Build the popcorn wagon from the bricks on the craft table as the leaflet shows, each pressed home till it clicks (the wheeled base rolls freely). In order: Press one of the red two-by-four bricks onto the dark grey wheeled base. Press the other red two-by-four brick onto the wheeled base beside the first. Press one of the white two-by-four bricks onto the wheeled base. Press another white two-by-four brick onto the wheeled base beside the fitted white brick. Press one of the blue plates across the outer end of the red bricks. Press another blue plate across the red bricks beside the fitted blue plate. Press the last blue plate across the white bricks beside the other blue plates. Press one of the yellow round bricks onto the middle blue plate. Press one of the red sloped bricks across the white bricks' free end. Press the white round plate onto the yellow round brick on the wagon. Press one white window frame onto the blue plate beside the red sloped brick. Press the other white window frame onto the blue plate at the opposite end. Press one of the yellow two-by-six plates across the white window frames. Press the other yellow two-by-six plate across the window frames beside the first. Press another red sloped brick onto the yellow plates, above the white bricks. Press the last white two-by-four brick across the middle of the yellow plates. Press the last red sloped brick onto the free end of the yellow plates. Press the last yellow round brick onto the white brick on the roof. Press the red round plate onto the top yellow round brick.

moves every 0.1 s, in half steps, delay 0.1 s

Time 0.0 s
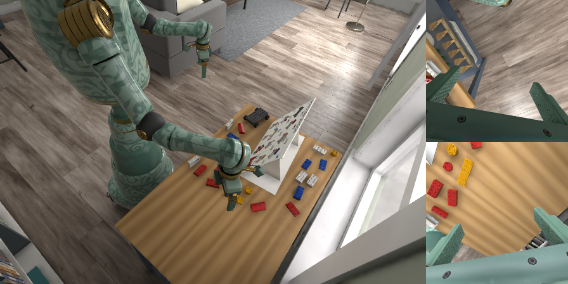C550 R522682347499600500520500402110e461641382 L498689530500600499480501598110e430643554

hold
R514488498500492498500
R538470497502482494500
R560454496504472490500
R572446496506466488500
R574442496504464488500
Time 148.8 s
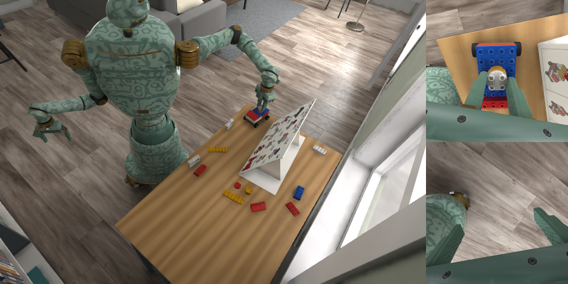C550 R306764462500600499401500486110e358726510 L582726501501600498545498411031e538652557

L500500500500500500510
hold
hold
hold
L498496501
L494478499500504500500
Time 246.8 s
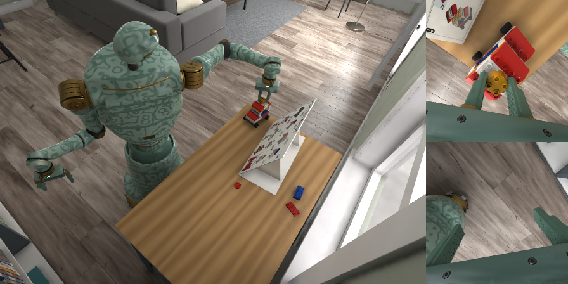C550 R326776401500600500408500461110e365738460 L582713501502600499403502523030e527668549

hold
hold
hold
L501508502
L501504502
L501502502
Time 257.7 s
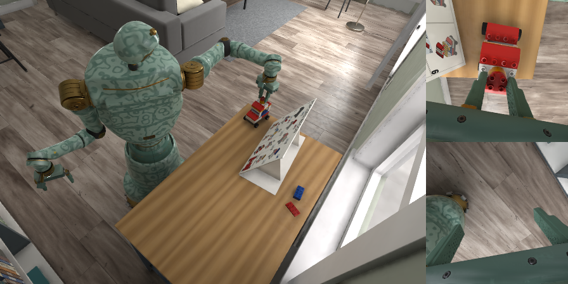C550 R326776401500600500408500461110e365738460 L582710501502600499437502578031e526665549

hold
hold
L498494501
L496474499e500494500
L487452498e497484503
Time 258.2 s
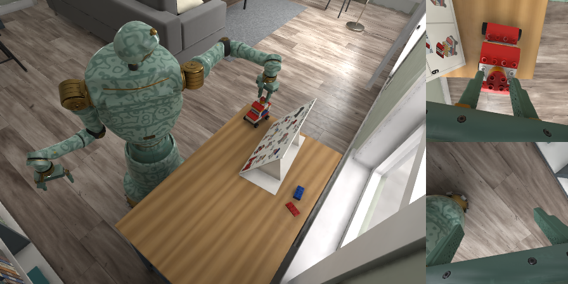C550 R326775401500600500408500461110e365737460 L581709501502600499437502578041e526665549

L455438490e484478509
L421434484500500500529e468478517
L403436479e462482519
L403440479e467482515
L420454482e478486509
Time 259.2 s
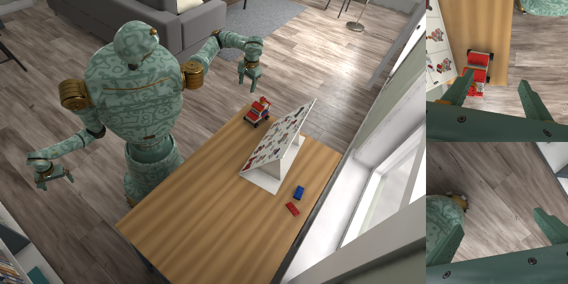C550 R326775401500600500408500461110e366737460 L555687496502600499437502578070e517658553

hold
hold
hold
hold
hold
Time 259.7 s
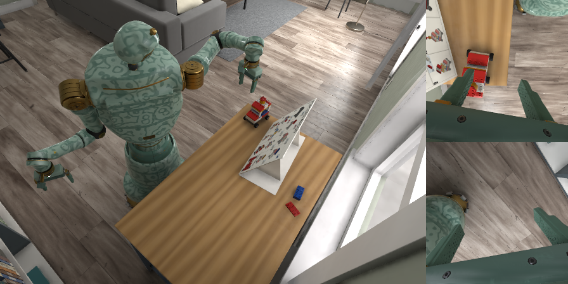C550 R326775401500600500408500461110e366737460 L555687495502600499437502578070e517658553

hold
hold
hold
hold
hold
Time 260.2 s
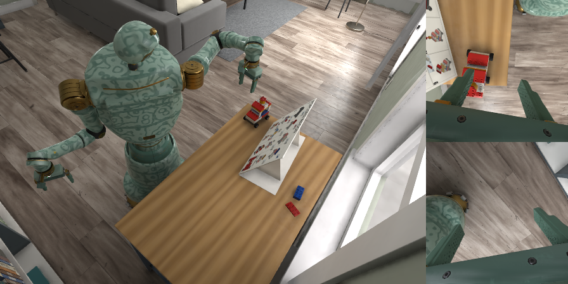C550 R326775401500600500408500461110e366737460 L555687495502600499437502578070e517658553

done
